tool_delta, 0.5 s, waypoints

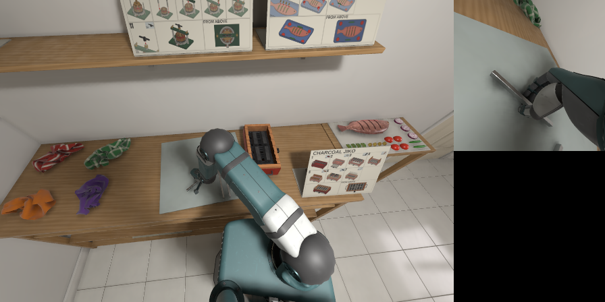R -170 928 435, 5 100 4, -70 0 71, 22, tips 15 28 124, 21 65 125, 4 65 125. Base. Head 7 55. Camera 953, 0 82 57, 100 0 0

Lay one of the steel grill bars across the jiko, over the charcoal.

R500500500500500500484t500508500i500491500m500492500 B500500500
